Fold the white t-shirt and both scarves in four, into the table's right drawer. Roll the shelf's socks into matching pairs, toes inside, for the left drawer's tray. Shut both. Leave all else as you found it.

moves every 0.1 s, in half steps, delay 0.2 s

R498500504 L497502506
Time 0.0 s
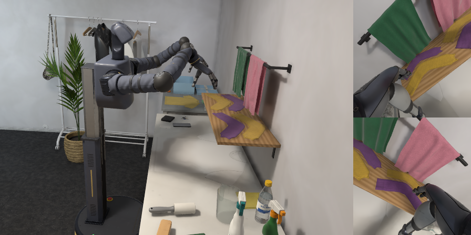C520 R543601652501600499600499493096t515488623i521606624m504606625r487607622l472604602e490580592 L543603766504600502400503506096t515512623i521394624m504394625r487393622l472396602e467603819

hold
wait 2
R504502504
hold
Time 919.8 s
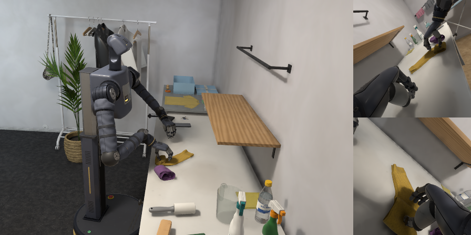C520 R494726669526597502596474511043t515517624i521575625m504575625r487576622l472578609e423686597 L500721741521592467450539577000t510457621i521452625m504448626r487449622l473447609e427649824

R496508502502500480500e465482462
R500510502501500488500
R504510502501500494500
Rt501497501
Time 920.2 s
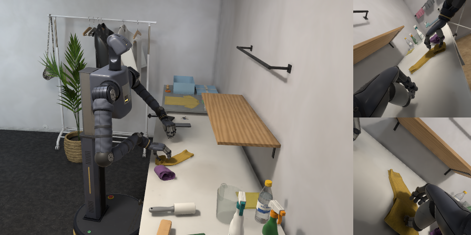C520 R493725669541591504590458510043t515518624i521576625m504576625r487576622l472579609e418687596 L500721741521592467450539577000t510457621i521452625m504448626r487449622l473447609e427650824

R502510500
Rt501496501
R504508500t501495501
R504500500500502498500
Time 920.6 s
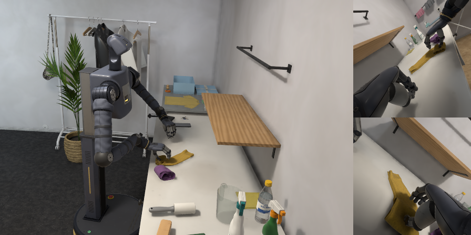C520 R493725669543590505590457510042t515519624i521576625m504576625r487576622l472579609e418687596 L500721741521592467450539577000t510457621i521452625m504448626r487449622l473447609e427649824

R504492500501502494500t501494501i500501500m500501500r501501500l500501500
R502486502501500492500
R502484502501500492500t500496500r500501500
R500484502501500494500
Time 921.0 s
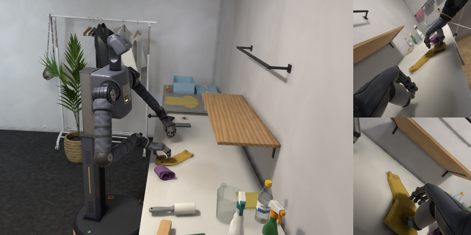C520 R494723669545589505589455510046t516516625i521576625m504577625r487577622l472579609e417687595 L500721741521592467450539577000t510457621i521452625m504448626r487449622l473447609e427649824

R500484502501502494500t499501499
R502484502501502492500t499503499
R500484502501500492500t499502499i500502500m500501500r500502500l500502500
R492484501501500490500t500501500
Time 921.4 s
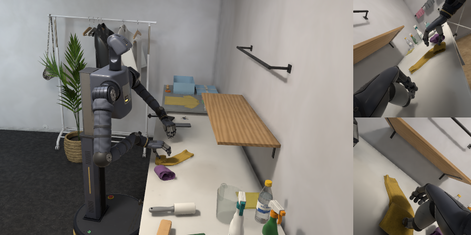C520 R493719669549587505586450509048t515514625i521577625m504577625r487577622l472579609e416687595 L500721741521592467450539577000t510457621i521452625m504448626r487449622l473447609e427649824

R482484500501500486500t500499500m500502500r500502500l500502500 Lm500501500
R472486501502500484500
R464488500502500484500t500498500i500502500m500502500r500502500l500502500e460470458
R464492500502500484500e462468456 Lm500502499
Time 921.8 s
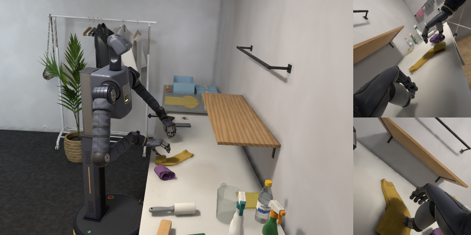C520 R491715669557582506582443509049t515515624i521579625m504579625r487579622l472581609e411686594 L500721741521592467450539577000t510457621i521452625m504448626r487449622l473447609e427649824

R466498501502500484500
R470504501501500486500m500501500
R472510499501500488500t500499500
R472514499501500490500
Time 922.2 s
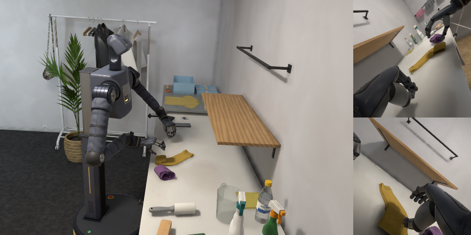C520 R484713669566575507574434508052t515513624i521580625m504580625r487581622l472583609e405684592 L500721741521592467450539577000t510457621i521452625m503448626r487449622l473447609e427649824

R474518501501500490500i500501500m500501500r500501500l500501500
R476522502501500490500
R476524502501500490500
R486518501
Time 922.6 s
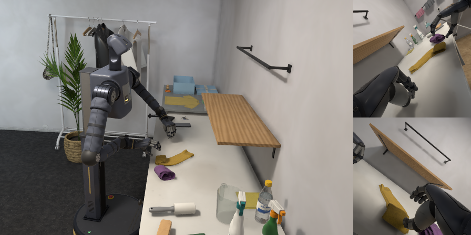C520 R478715668572569508569428508053t515513624i521581625m504581625r487581622l472584609e401684592 L500721741521592467450539577000t510457621i521452625m503448626r487449622l473447609e427649824

R496508502 Lm500502499
hold
hold
R508504505499504514500
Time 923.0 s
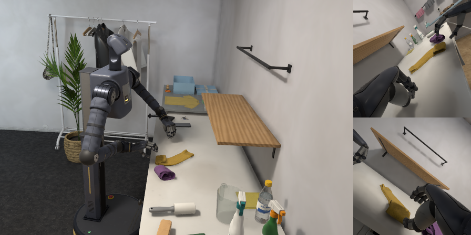C520 R475717668574566508566425507054t515513624i522581625m504581625r487582622l472584609e400684592 L500721741521592467450539577000t510457621i521452625m503448626r487449622l473447609e427649824

R513504507497506528500t500499500 Lt499499500m501502499
R515502510499504536500
R515504510499504536500e512486477
R513506507497504534500e518488480
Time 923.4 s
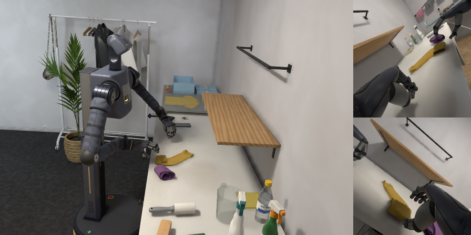C520 R477718669562578506578438506054t515512624i522581625m504581625r487582622l472584609e401685594 L500721741521592467450539577000t510457621i521452625m504448626r487449622l473447609e427649824

R513506507497506534500m500501500r500501500e518490482
R511506507497506536500
R511508507497504536500
R512510505499504534500
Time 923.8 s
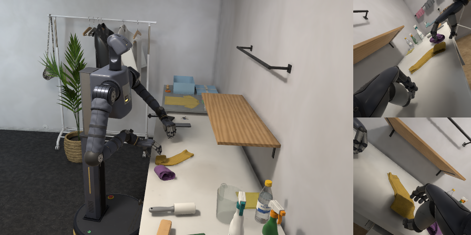C520 R478719670540592502592460504055t515512624i522581625m504582625r487582622l472584609e406688597 L500721741521592467450539577000t510457621i521452625m504448626r487449622l473447609e427649824

R512510505499506534500t500499500i499501500l500501500
R510510505497504536500
R510512505497504536500
R510516503499502534500
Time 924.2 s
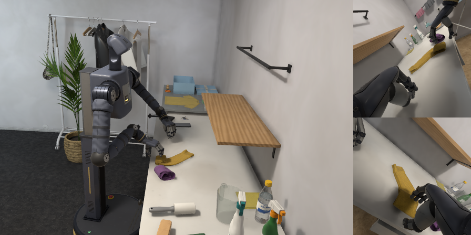C520 R480721670515599500599485501056t515511624i521582625m504582625r487583622l472585609e414690602 L500721741521592467450539577000t510457621i521452625m504448626r487449622l473447609e427649824

R510520503499500534500i500501500m500501500r500501500l501501500e528488477
R508520501499500536500e528488477
R508518503499500536500t500499500e522488482
R506516503499500532500e514488481
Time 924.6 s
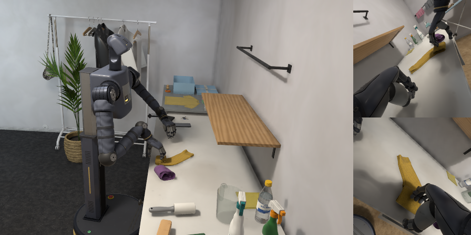C520 R480724670489599499599511501057t515511624i521583625m504583625r487583622l473586609e424691606 L500721741521592467450539577000t510457621i521452625m504448626r487449622l473447609e427649824

R506510505499500526500
R502508502500502516500
hold
R492510501i501501501m501501501
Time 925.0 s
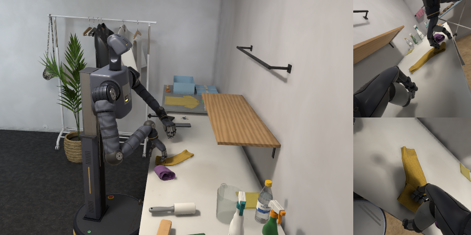C520 R481725670471596500596529500057t515511624i520583625m504583625r487583622l473586609e430691609 L500721741521592467450539577000t510457621i521452625m504448626r487449622l473447609e427649824

R486510503500500500500r500501500 Lm500502499
R480510502i501501501
R476510502498498500500m500501500
R472510501498498500500
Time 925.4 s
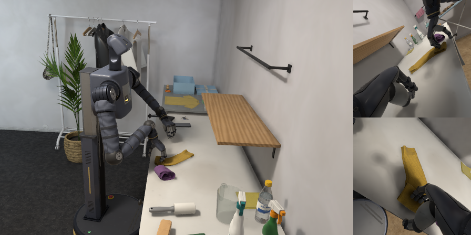C520 R479725670472596500596528500058t515510624i521584626m504583625r487584621l473586609e428691609 L500721741521592467450539577000t510457621i521452625m504448626r487449622l473447609e427649824

R468510503500500500500i500501500m500501500
R466510503
R466510503500500500500
R468510501
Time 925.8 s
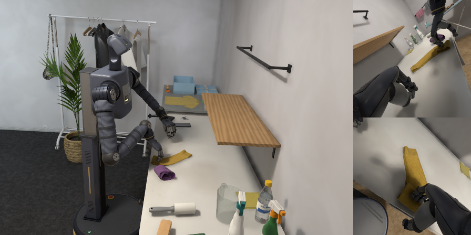C520 R473725670473596500596527500059t515510624i521585626m504584625r487584621l473586609e423692607 L500721741521592467450539577000t510457621i521452625m504448626r487449622l473447609e427649824

R470510501t500499500l500501500
R474510501498500500500
R476510504i500499499
R482510502500500498500
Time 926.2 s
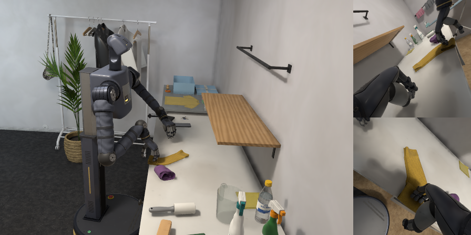C520 R468725670475597500597525500060t515510624i521585626m504584625r487584621l473587609e419692606 L500721741521592467450539577000t510457621i521452625m504448626r487449622l473447609e427649824

R488512503501500492500 Lt499500500
R490514503500500480500
R490516501499500472500m499501501e450472439
R490518501499500468500i499499501 Lt499500499
